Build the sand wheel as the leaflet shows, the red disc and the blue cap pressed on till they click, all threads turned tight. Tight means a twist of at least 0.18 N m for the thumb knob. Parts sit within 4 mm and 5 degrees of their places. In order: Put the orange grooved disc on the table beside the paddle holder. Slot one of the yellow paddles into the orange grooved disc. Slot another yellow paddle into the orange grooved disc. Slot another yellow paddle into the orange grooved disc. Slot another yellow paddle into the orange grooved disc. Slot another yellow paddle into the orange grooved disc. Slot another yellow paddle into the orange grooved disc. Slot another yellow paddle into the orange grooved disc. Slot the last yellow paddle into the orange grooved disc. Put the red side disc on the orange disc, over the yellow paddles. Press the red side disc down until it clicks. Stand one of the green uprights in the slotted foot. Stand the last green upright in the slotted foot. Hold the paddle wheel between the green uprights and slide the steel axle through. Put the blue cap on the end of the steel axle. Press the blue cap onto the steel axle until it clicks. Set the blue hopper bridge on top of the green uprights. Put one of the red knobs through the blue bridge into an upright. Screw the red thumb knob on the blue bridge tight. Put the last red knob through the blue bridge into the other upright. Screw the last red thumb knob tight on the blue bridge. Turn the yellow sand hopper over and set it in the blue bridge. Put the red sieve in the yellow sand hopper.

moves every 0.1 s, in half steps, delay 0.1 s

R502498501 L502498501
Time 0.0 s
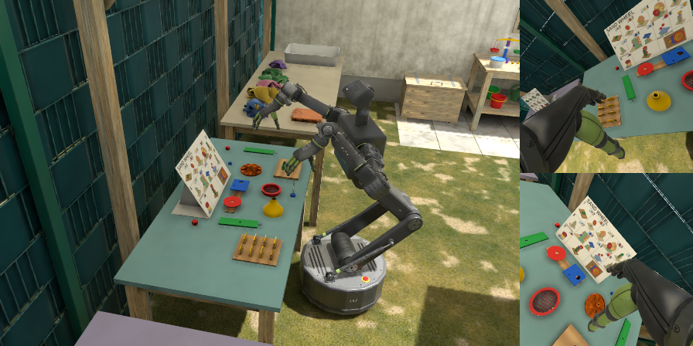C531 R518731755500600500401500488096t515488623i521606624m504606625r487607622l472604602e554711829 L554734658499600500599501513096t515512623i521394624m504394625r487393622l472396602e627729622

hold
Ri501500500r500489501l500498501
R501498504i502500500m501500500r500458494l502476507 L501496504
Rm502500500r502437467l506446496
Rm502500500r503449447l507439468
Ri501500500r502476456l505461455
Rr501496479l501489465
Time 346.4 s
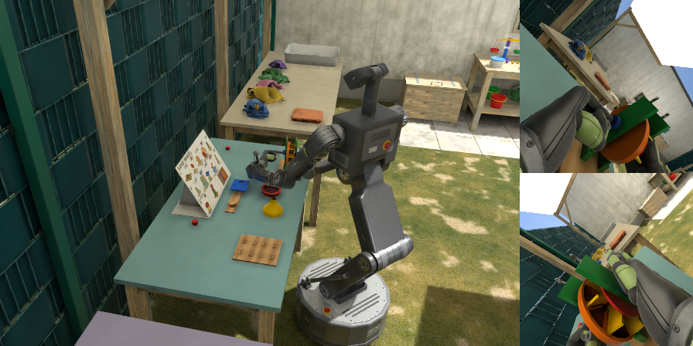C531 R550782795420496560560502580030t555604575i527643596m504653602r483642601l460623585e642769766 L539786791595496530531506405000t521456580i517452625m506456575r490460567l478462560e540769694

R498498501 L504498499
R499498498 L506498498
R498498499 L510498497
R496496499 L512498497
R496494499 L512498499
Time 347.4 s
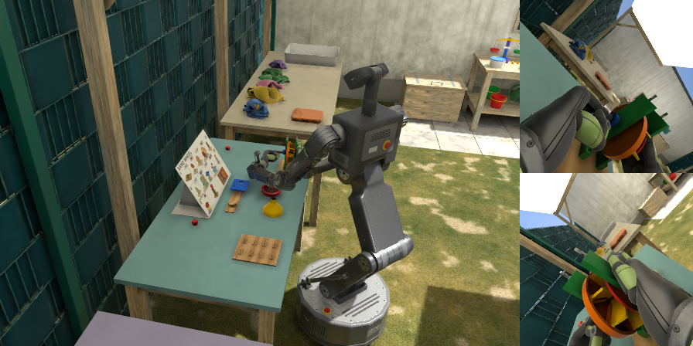C531 R548782794420496560560502580030t555604575i527643596m504653602r483642601l460623585e639769765 L540786791595496531532506405000t521456580i516447626m506456575r490460567l478462560e541770692

L520502499i501508498
Li502509497
Li501508498
R490494503 Li501507498
Li501506498
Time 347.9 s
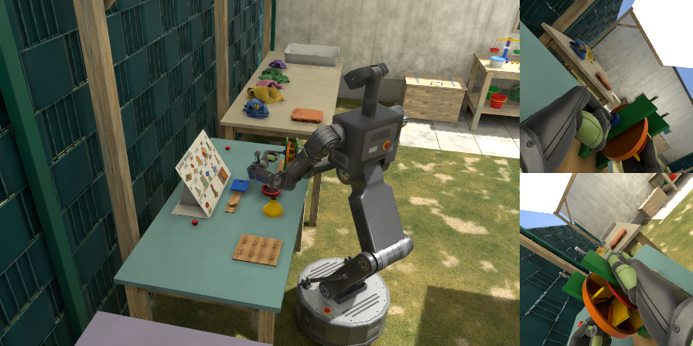C531 R548782794420497560560502580030t555604575i527643596m504653602r483642601l460623585e640769765 L540786791595496532532505405000t521456580i517450625m506456575r490460567l478462560e541770692

Li502509497
Li502510497
Li502511496
hold
Li501507497
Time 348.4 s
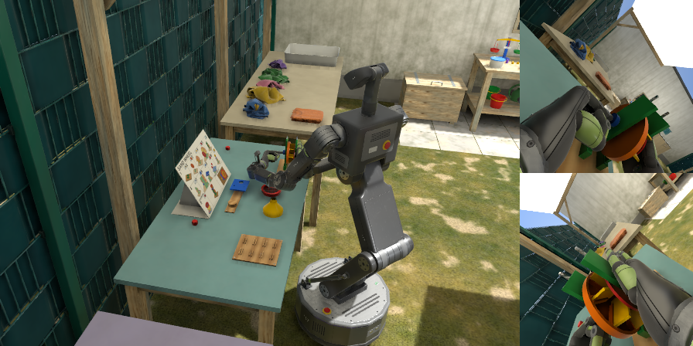C531 R548782795420497560560502580030t555604575i527643596m504653602r483642601l460623585e640769765 L540786791595496532532505405000t521456580i518451625m506456575r490460567l478462560e541770692

Li500506498
Li500506498
hold
hold
hold
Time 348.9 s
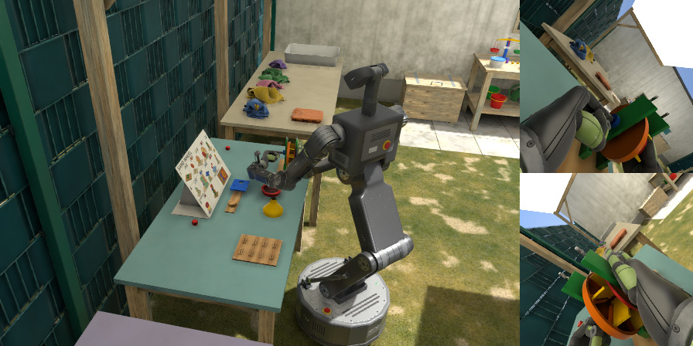C531 R548782794420497560560502580030t555604575i527643596m504653602r483642601l460623585e640769765 L540786791595496532532505405000t521456580i517452625m506456575r490460567l478462560e541770692

hold
hold
hold
hold
hold
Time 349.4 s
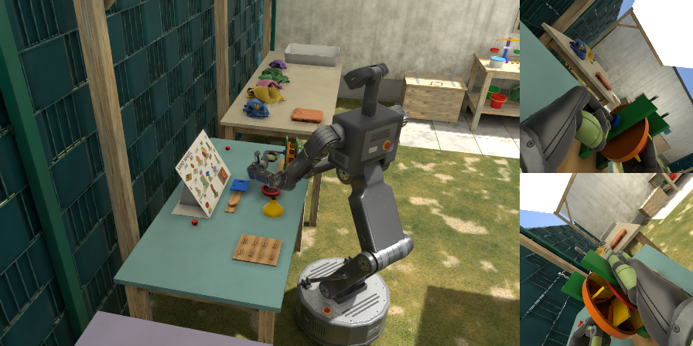C531 R548782795420497560560502580030t555604575i527643596m504653602r483642601l460623585e640769765 L540786791595496532532505405000t521456580i517452625m506456575r490460567l478462560e541770692

hold
hold
Li501508497
hold
hold
hold
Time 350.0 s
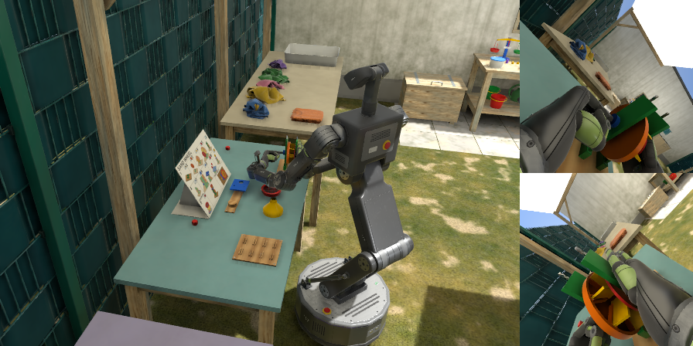C531 R548782794420497560560502580030t555604575i527643596m504653602r483642601l460623585e640769765 L540786791595496532532505405000t521456580i517452625m506456575r490460567l478462560e541770692

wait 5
Li501508496
hold
hold
Li501506498
Li502510496
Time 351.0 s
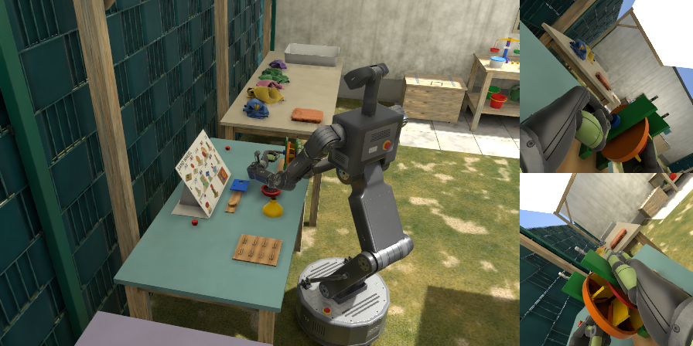C531 R548782794420497560560502580030t555604575i527643596m504653602r483642601l460623585e640769765 L540786791595496532532505405000t521456580i517450625m506456575r490460567l478462560e541770692

hold
Li502513495
hold
hold
Li502512495
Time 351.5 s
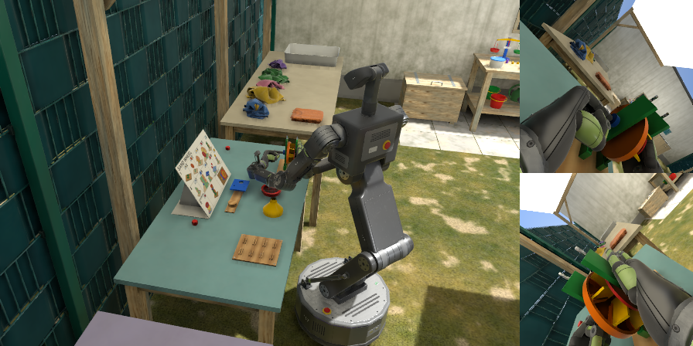C531 R548782794420497560560502580030t555604575i527643596m504653602r483642601l460623585e640769765 L540786791595496532532505405000t521456580i517450625m506456575r490460567l478462560e541770692

Li502510496
hold
Li502510496
hold
hold
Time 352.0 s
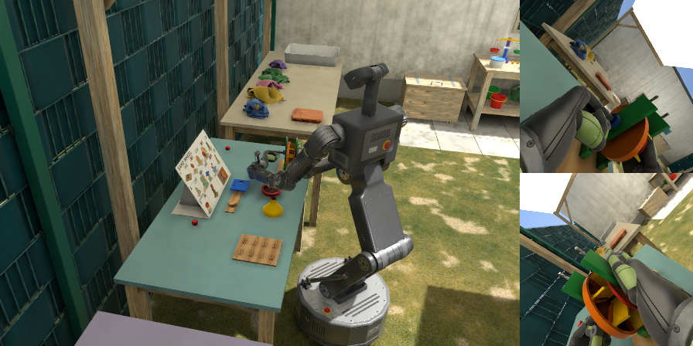C531 R548782794420497560560502580030t555604575i527643596m504653602r483642601l460623585e640769765 L540786791595496532532505405000t521456580i517450625m506456575r490460567l478462560e541770692

hold
Li501511496
hold
Li502513495
hold
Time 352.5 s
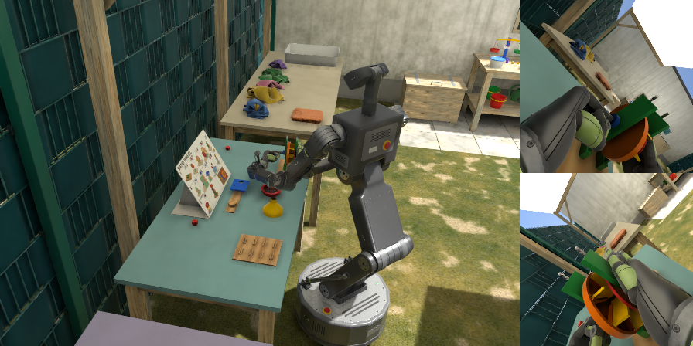C531 R548782794420497560560502580030t555604575i527643596m504653602r483642601l460623585e640769765 L540786791595496532532505405000t521456580i517452625m506456575r490460567l478462560e541770692

hold
hold
L522500498
Li502509496
hold
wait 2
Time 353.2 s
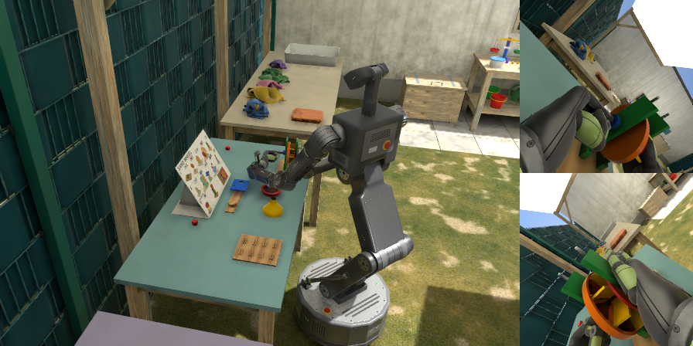C531 R548782794420497560560502580030t555604575i527643596m504653602r483643601l460623585e640769765 L540786791595496532532505405000t521456580i518453624m506456575r490460567l478462560e541770692

Li501510496
Li501510496
Li500510496
Li499508496
Li500508497
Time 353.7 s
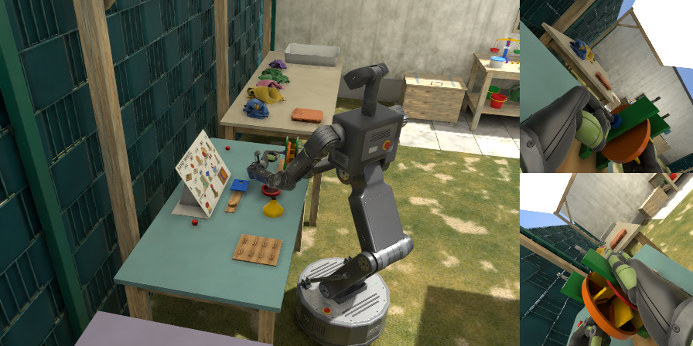C531 R548782794420497560560502580030t555604575i527643596m504653602r483643601l460623585e640769765 L540786791595496532532505405000t521456580i519454624m506456575r490460567l478462560e541770692

hold
Li501509496
Li501507497
hold
Li501507497
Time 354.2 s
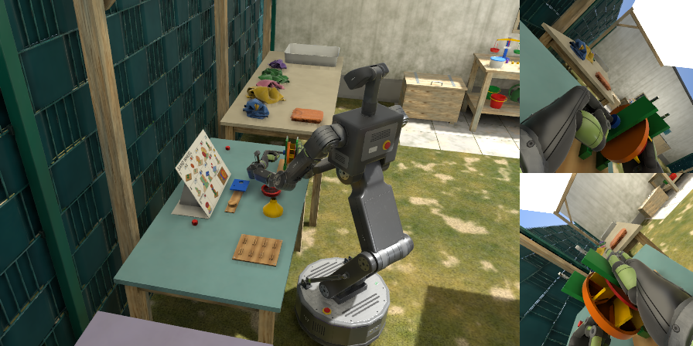C531 R548782794420497560560502580030t555604575i527643596m504653602r483643601l460623585e640769765 L540786791595496532532505405000t521456580i517454624m506456575r490460567l478462560e541770692

hold
hold
Li501508497
hold
hold
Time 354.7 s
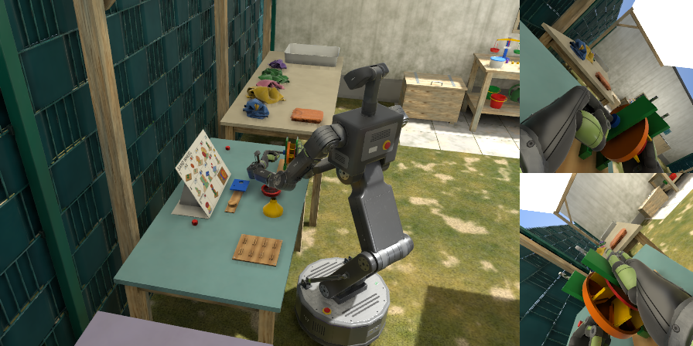C531 R548782794420497560560502580030t555604575i527643596m504653602r483643600l460623585e640769765 L540786791595496532532505405000t521456580i517452625m506456575r490460567l478462560e541770692

hold
hold
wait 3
Li501507497
hold
hold
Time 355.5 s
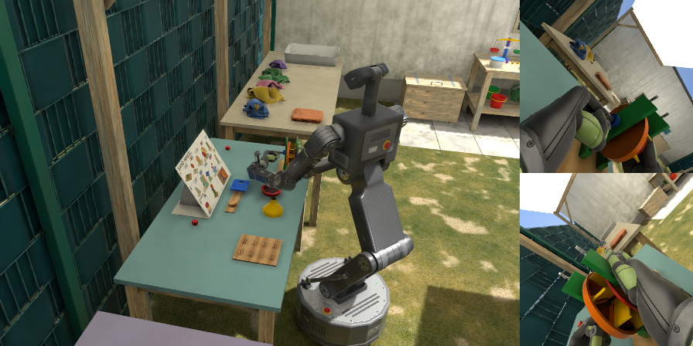C531 R548782795420497560560502580030t555604575i527643596m504653602r483643600l460623585e640769765 L540786791595496532532505405000t521456580i517453624m506456575r490460567l478462560e541770692

Li501507497
Li501507497
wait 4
Li501506497
Li500505498
hold
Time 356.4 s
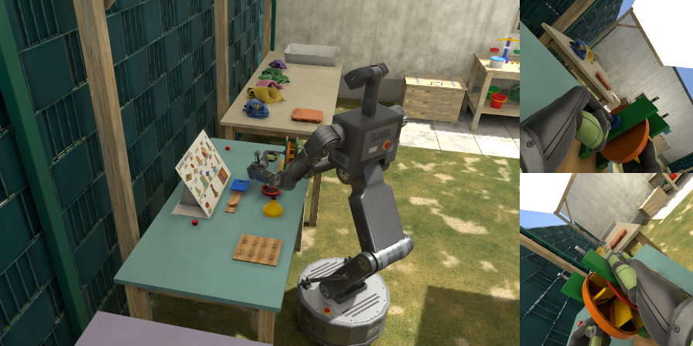C531 R548782795420497560560502580030t555604575i527643596m504653602r483643600l460623585e640769765 L540786791595496532532505405000t521456580i518455623m506456575r490460567l478462560e541770692

Li500504498
Li500504498
Li500504498
Rr500503497
Li500503498
Li500502498
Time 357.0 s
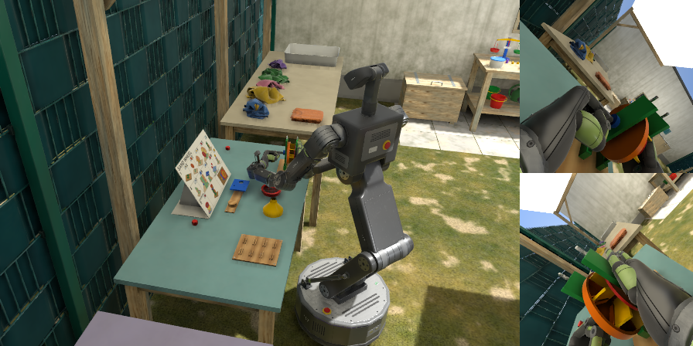C531 R548782795420497560560502580030t555604575i527643596m504653602r483645598l460623585e640769765 L540786791595496532532505405000t521456580i517454624m506456575r490460567l478462560e541770692

Rr500501498
Rr500500499 Li499501499
Rr500499500
Li499500499
Li499500499
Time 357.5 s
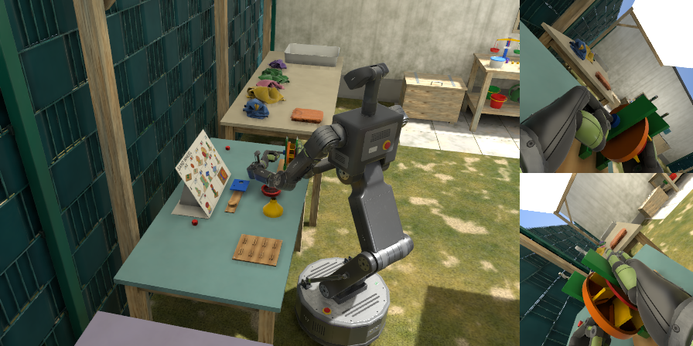C531 R548782795420497560560502580030t555604575i527643596m504653602r483645597l460623585e640769765 L540786791595496532532505405000t521456580i517453624m506456575r490460567l478462560e541770692

Li499499500
Li499499500
Li498498500
Li498498500
Li498498500
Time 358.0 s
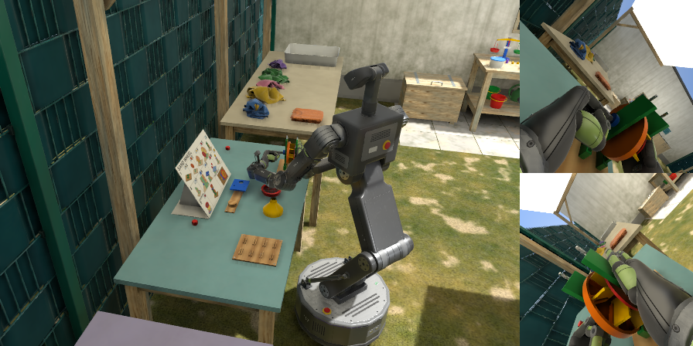C531 R548782794420497560560502580030t555604575i527643596m504653602r483645597l460623585e640769765 L540786791595496532532505405000t521456580i517451625m506456575r490460567l478462560e541770692

hold
hold
Li498499500
hold
hold
hold
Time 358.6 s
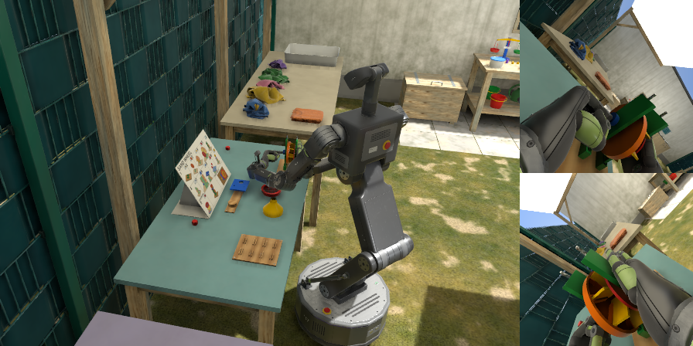C531 R548782794420497560560502580030t555604575i527643596m504653602r483645597l460623585e639769765 L540786790595496532532506405000t521456580i517449625m506456575r490460567l478462560e541770692

Li499500499
Li499500499
hold
Li499500499
hold
hold
hold
hold
hold
Li499501499
hold
hold
hold
hold
Li499500499
Li499500499
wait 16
R490492501 L525502500
R488492501 L529502499
R485490500 L531504498
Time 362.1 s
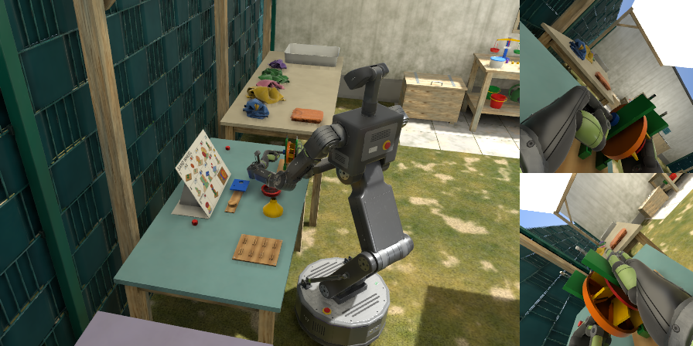C531 R548782794420497560560502580030t555604575i527643596m504653602r483645597l460623585e639769765 L540786791595496532532506405000t521456580i517449625m506456575r490460567l478462560e541770692

R482490501 L534504497
R482490501 L537506498
R480488501 L541506497
R476486502 L547506498
R471484501 L555508496i500503498
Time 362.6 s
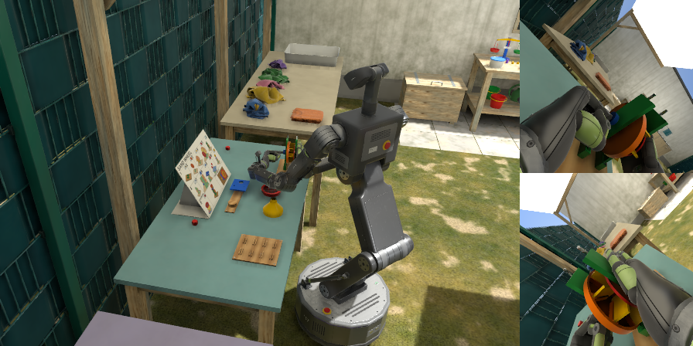C531 R547781794421497561561502579030t555604575i527643596m504653602r483645597l460623585e639769765 L540786790594496533533506406000t521456580i516447626m506456575r490460567l478462560e541771691

R469484502 L555508498
R472486503t499501500m500500499 L554508500i500505498
R478490504 L544506503
R486492504501500504500t500501499 L534504503i500506498
R491496506t501500500m501499501e485492500 L524502504i500507498
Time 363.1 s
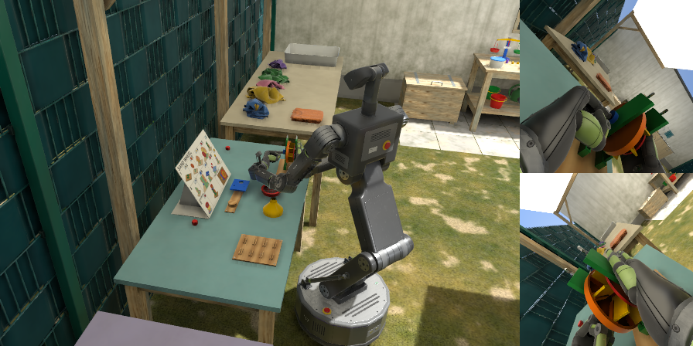C531 R547781794420497561561502580029t555604575i527643596m504653602r483645597l460623585e639769765 L541786790594496534534506406000t521456580i516444627m506456575r490460567l478462560e542771690

R498500507e492494502 L513500503i501507497
R503500505t502499500e499498502 L504498501i501507497
R509500502t501500500m500499501e504500501 L498496501
R513500501t499500500m500501500 L494496502i500502499
R516500498m499501499 L494496502i500501499
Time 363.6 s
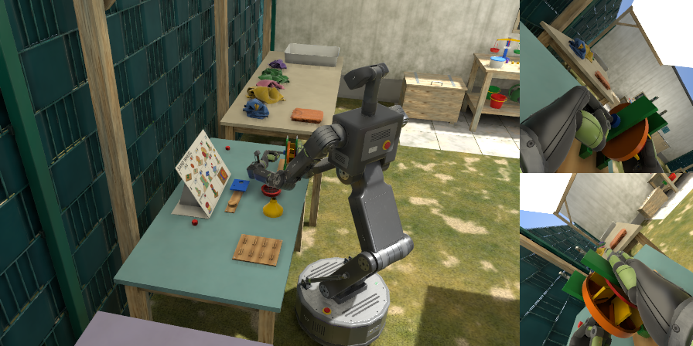C531 R548782795421496561561502580029t557604574i527643596m505652603r483645597l460623585e640769766 L540786791595496530531505405000t521456580i518454624m506456575r490460567l478462560e540769693

Rt501500500 L496498501i499498501
Rt499501500 Li499497501
Li499496501
Rt501500500 Li500498501
R504496499t498500500 L502496499
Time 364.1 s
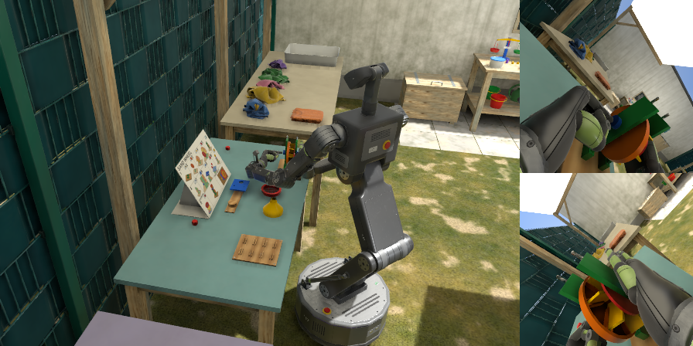C531 R550782795421496561561502579029t556604574i527643596m504653602r483645597l460623585e641769766 L538786791595496530530506405000t521456580i517454624m506456575r490460567l478462560e539768694

R510496499t499500500 L496496499
R518498497t496501500 L490496501
R528500495496496501500t493503500 L486498502
R537500492491490505500t500501500 L488498501
R545500490481482507500t498501500 L494496502
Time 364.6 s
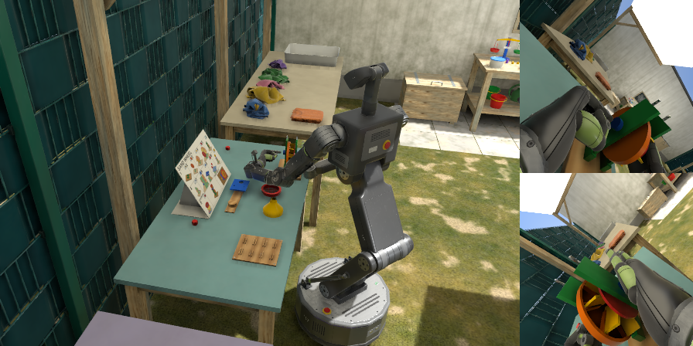C531 R553782794420497560560503580029t554604574i527643596m504653602r483645597l460623585e644770767 L536786791595496530530505405000t521456580i518452625m506456575r490460567l478462560e538767696

R549502489473472509500t501500500e582498542
R550502487468466511500t502499500e594490549
R550504485464462512500t502499500e599482546
R548504485462462512500e596476543
R542504487466466513500e587470539
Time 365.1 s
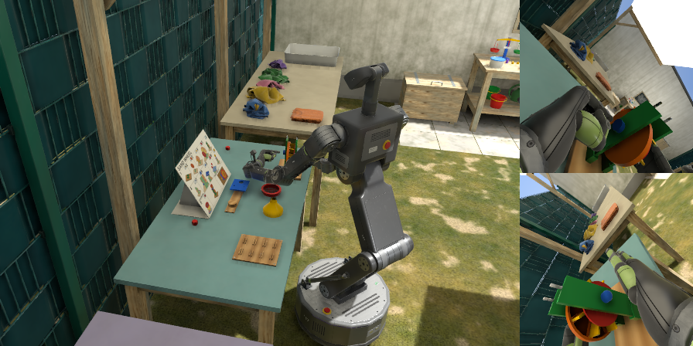C531 R565784790407502537536530588029t556604574i527643596m504653602r483645597l460623585e667769777 L535786792595496530530506405000t521456580i518452625m506456575r490460567l478462560e538766697

R532502489475474509500
R521500492485482504500
R509500495492492502500
hold
hold
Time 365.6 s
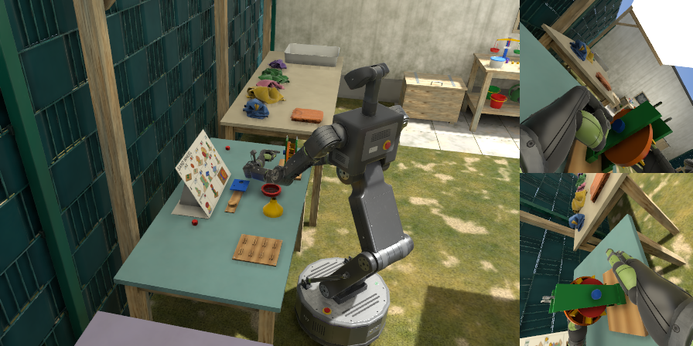C531 R572784787401501516515550585029t555604574i527643596m504653602r483645597l460623585e683763784 L535786792595496530530506405000t521456580i518452625m506456575r490460567l478462560e538766697

R502498499
hold
Rt503498501i499499502m500500501
Rt519481512i499491511m501494507r500492508l500499502
Rt522452530i498478520m501479516r502450524l502483513
Rt500424544i497468523m502463520r505408504l511440515
Rt457410540i498476515m502463516r507409464l518420485
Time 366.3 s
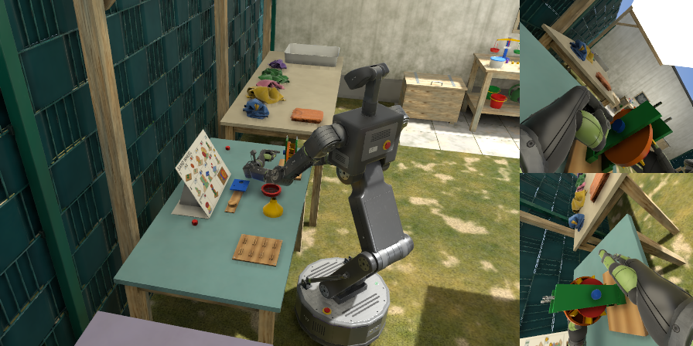C531 R572785787401501516515550585038t572587586i526634607m505646610r483630609l460619589e683763784 L535786792595496530530506405000t521456580i518452625m506456575r490460567l478462560e538766697

Rt441428521i499484508m501474508r506447451l514440463
Rt458457504l511476461
Rt482481497r500498490
Rt491493498m500499500r500500494l502500494
Rt494513501i500489501m500488500r500500495l501500498
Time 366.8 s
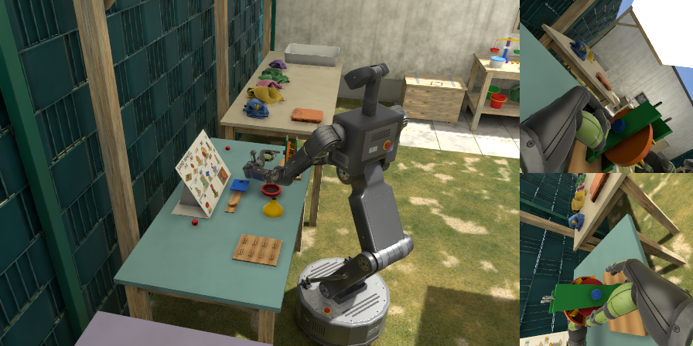C531 R572785787401501516515550585096t521490624i524605624m506607626r490540571l478539562e683763784 L535786792595496530530506405000t521456580i518452625m506456575r490460567l478462560e538766697

R499498498t495511501
R496498499t499514500i500488500m500489499
R494498502t500509500i500489500m500489500
R494498502t500511500i500489500m500488500
R492498502501498502500t500514500i500488500m500488500
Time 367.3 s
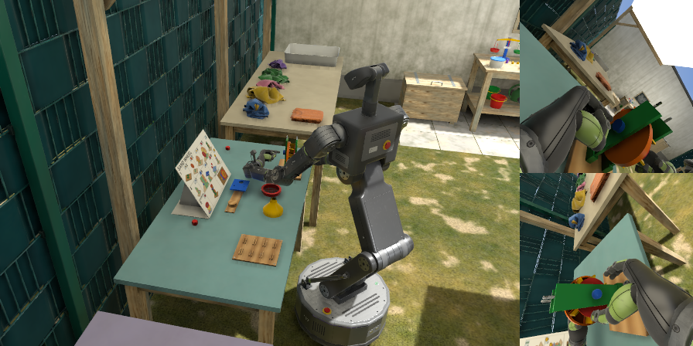C531 R571785787401501516515550585072t515504624i524590625m506592625r490540566l479539560e682763784 L535786792595496530530506405000t521456580i518452625m506456575r490460567l478462560e538766697

R492500502t500512500i500489500m500488500
R492500502t500510500i500488500m500488500
R494498500t500498500i500499500m500499500
Rt500507499i500496499m500496499r500501498l500500499
R500498500t500503500i500497500m500495500r500501500
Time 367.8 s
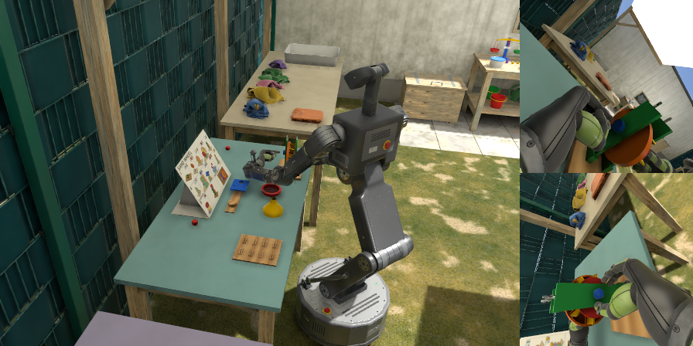C531 R569785787401500515513550585040t515519625i524574626m506575625r490540566l479539560e680763784 L535786792595496530530506405000t521456580i518452625m506456575r490460567l478462560e538766697

R500498500i500495500m500495500
Rt500502500i500499500m500499500r500500501
Rt501514497i499494499m500494498r500500498l500501499
R498498499t500501500i500499500m500499500r500499500l501500500
R492498500t500507498i500496499m500496499r500500499l501500499
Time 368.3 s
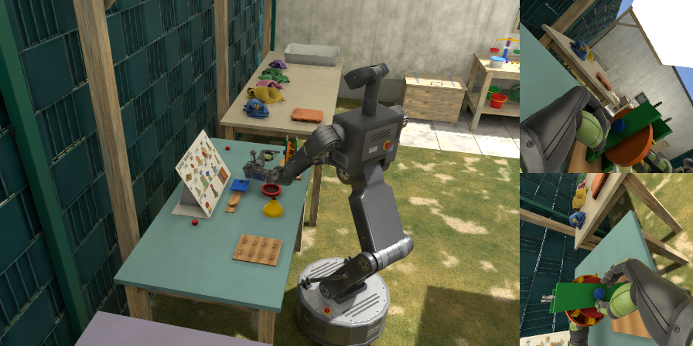C531 R568785788401500515514550585030t515525624i523570625m506571625r490541566l478539559e680764784 L535786792595496530530506405000t521456580i518452625m506456575r490460567l478462560e538766697

R486498502t499494501i501502500m500502501r500500501l500500501
R486498502l500500501
R490498501i500503501
hold
hold
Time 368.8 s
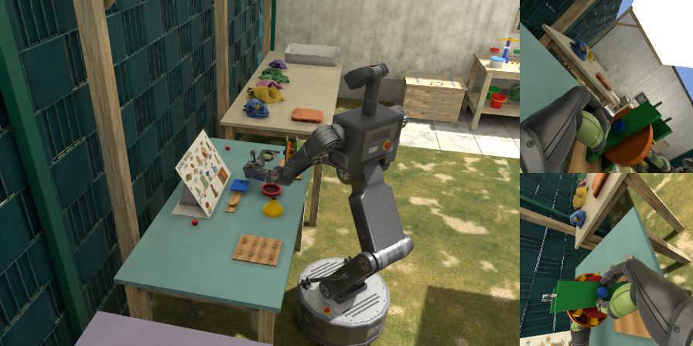C531 R565785788401500515513550585030t515525624i524570625m506570625r490540566l479539560e677764784 L535786792595496530530506405000t521456580i518452625m506456575r490460567l478462560e538766697

hold
Rt500505500i500495500m500495500
hold
Rt500505500i500494500m500495500
Rt500504500i500494500m500495500
Rt500504500i500494500m500495500
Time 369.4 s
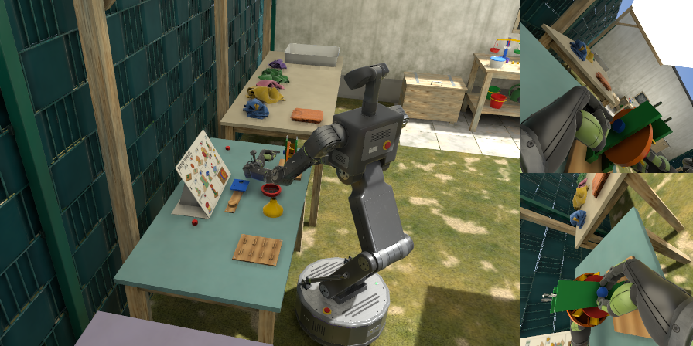C531 R565785788401500515514550585021t515529624i524565626m506565625r490540566l479539560e677764784 L535786792595496530530506405000t521456580i518452625m506456575r490460567l478462560e538766697

Ri500494500m500495500
Rt500499500i500499500m500495500
Rt500502499i500497499m500499499
Rt501508498i499496499m500499499r500500499l500500499
Rt501512497i499495498m500498498r500500497l501500497
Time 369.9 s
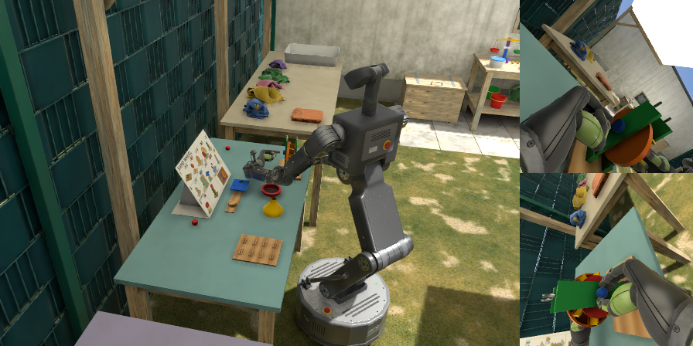C531 R565785788401500515514550585016t515529624i524560626m506560625r490540566l479539560e677764784 L535786792595496530530506405000t521456580i518452625m506456575r490460567l478462560e538766697

Rt501509498i499496499m500498499
Rm500497499r500500497
Rr500500497l500500497
Ri499495498
Rr500500497
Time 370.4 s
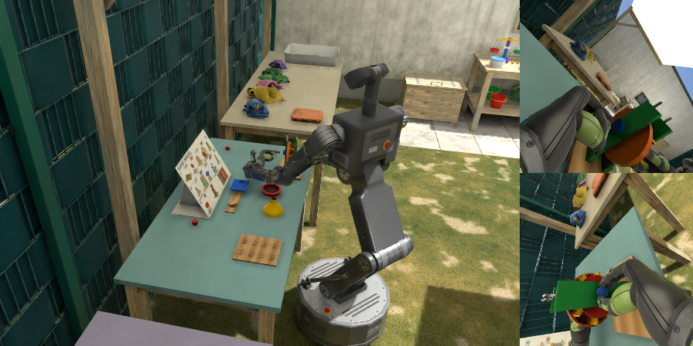C531 R565785788401500515514550585015t515531624i524561626m506560625r490540562l479539555e677764784 L535786792595496530530506405000t521456580i518452625m506456575r490460567l478462560e538766697

Rr500500497l500501498
hold
hold
R506498498r500501499l500501499
R508498498
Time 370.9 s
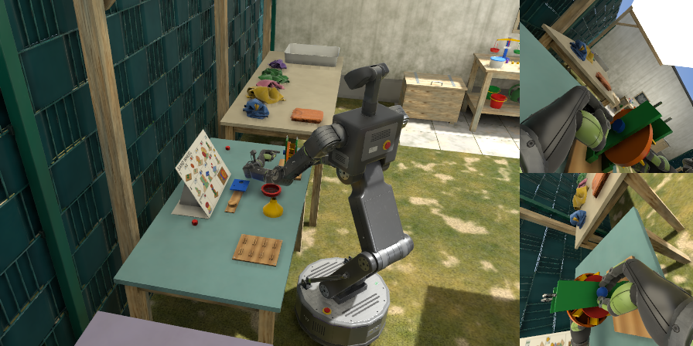C531 R565785788401500515514550585015t515531624i524561625m506560625r490540559l479540553e677764784 L535786792595496530530506405000t521456580i518452625m506456575r490460567l478462560e538766697

hold
R504498499r499501499
R504498499
hold
hold
R503496497
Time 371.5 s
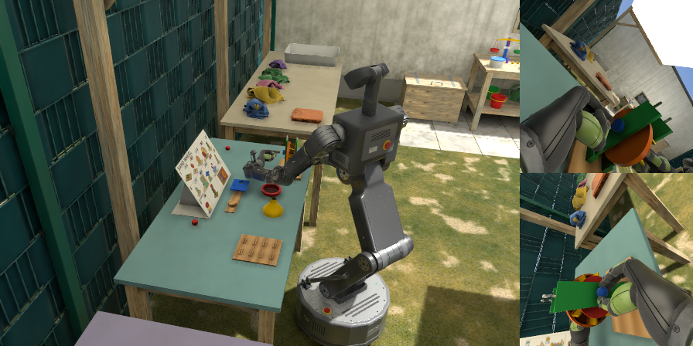C531 R566785788401500515514550585015t515531624i524561625m506560625r490542557l478541552e678764784 L535786792595496530530506405000t521456580i518452625m506456575r490460567l478462560e538766697

R506498498
R512498497
R516498498
R522498496
R526498495
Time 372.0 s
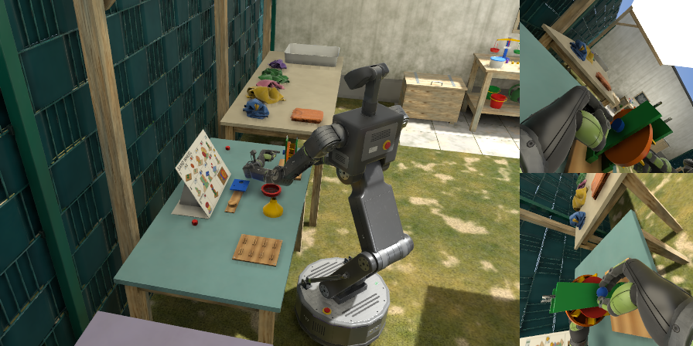C531 R569785788401500516514550585015t515531624i524561625m506560625r490542557l478541552e680764784 L535786792595496530530506405000t521456580i518452625m506456575r490460567l478462560e538766697

R522498496
R516498498
hold
hold
R501498498
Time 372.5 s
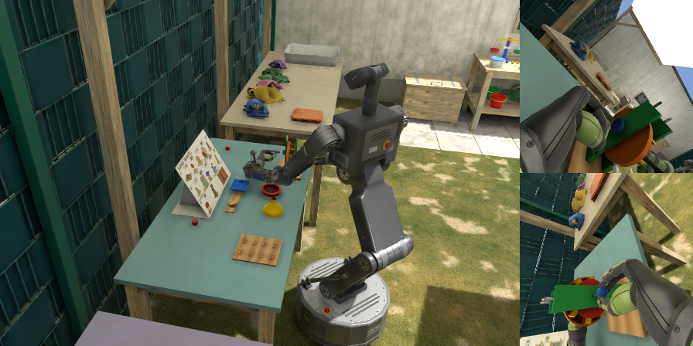C531 R573785787401500515514550585015t515531624i524561625m506560625r490542557l478541552e684763783 L535786792595496530530506405000t521456580i518452625m506456575r490460567l478462560e538766697

hold
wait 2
R498498501 L510498497
R496498501 L518498497
R492498500499498498500 L522498496
R488498501 L520498497502498499500
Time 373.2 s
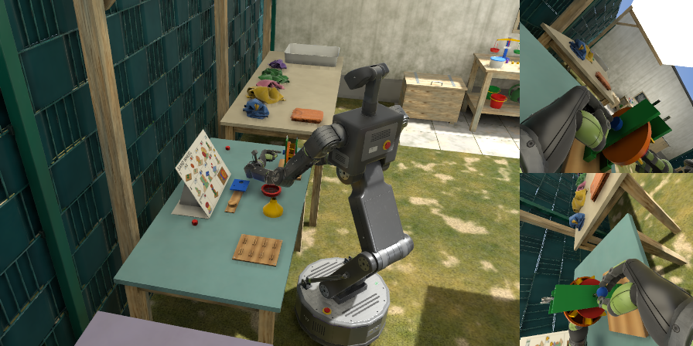C531 R572785787401501515513550585015t515531624i524561625m506560625r490542557l478541552e684763783 L537786792595496530530506405000t521456580i518452625m506456575r490460567l478462560e538767696

R486498502499498498500e484494509 L514498496
R488498501 L510498497500500500500
R490498501
R494498500499500498500
hold
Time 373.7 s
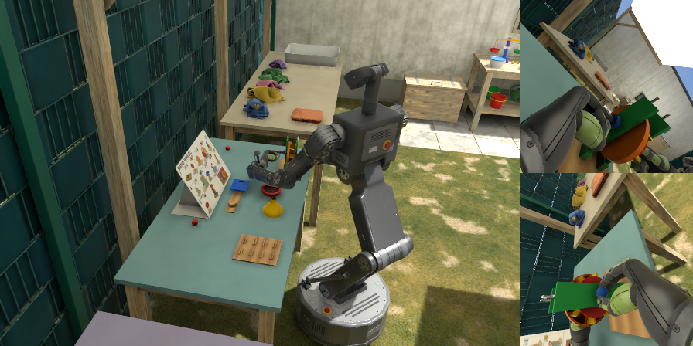C531 R568785788401502514513550585015t515531624i524561625m506560625r490542557l478541552e680763785 L540786791595496531531506405000t521456580i518452625m506456575r490460567l478462560e540769694

Li499500500
hold
R500498500
R498498499
R496498499
R496498499
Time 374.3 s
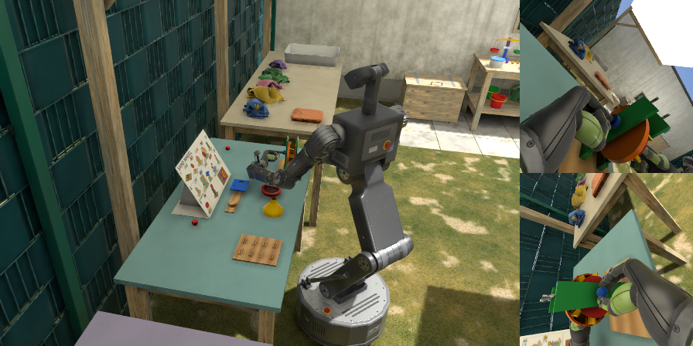C531 R568785788401503514513550585015t515531624i524561625m506560625r490542557l478541552e680763785 L540786791595496531531506405000t521456580i517452625m506456575r490460567l478462560e540769694

R496498499
R496498501
R496498501
R496498501
hold
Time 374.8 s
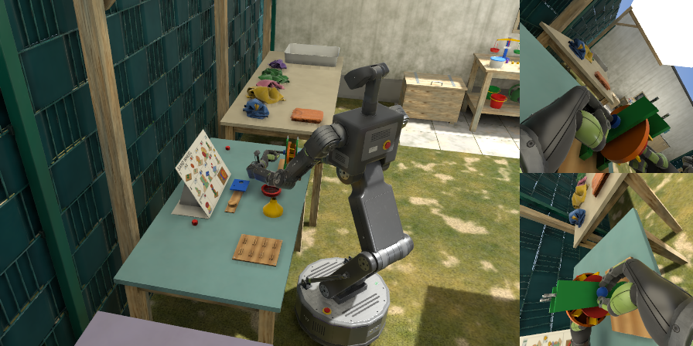C531 R566785788401503514513550585014t515531624i524561625m506560625r490542557l478541552e678763785 L540786791595496531531506405000t521456580i517452625m506456575r490460567l478462560e540769694

hold
R501498498
hold
hold
hold
